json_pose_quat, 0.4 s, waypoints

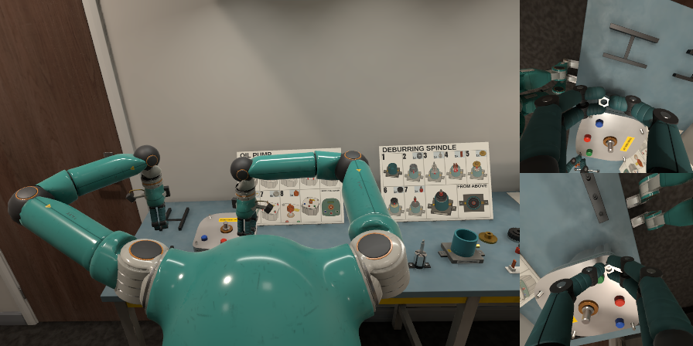R 394 50 160, 0 -1 -100, -95 31 0, 2, tips 0 -10 146, 12 10 147, -12 8 146. L 407 324 203, 0 -1 -100, 98 21 0, 2, tips 0 11 129, 12 -9 131, -12 -8 130. Base. Camera -464 -48 828, 89 6 -46, 3 -100 -6
{"right": {"position": [0.394, 0.050, 0.160], "rotation": [0.005, 0.587, -0.809, 0.005], "gripper": 0.002, "thumb": [0.000, -0.010, 0.146], "index": [0.012, 0.010, 0.147], "middle": [-0.012, 0.008, 0.146]}, "left": {"position": [0.407, 0.324, 0.203], "rotation": [0.001, 0.630, 0.777, -0.003], "gripper": 0.002, "thumb": [0.000, 0.011, 0.129], "index": [0.012, -0.009, 0.131], "middle": [-0.012, -0.008, 0.130]}, "base": [0.000, 0.000, 0.000]}

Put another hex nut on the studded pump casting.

{"right": {"position": [0.394, 0.050, 0.155], "gripper": 0.000, "thumb": [0.000, -0.004, 0.143], "index": [0.012, 0.004, 0.145], "middle": [-0.012, 0.004, 0.144]}, "left": {"gripper": 0.001, "thumb": [0.000, 0.008, 0.127], "index": [0.012, -0.006, 0.129], "middle": [-0.012, -0.006, 0.129]}}
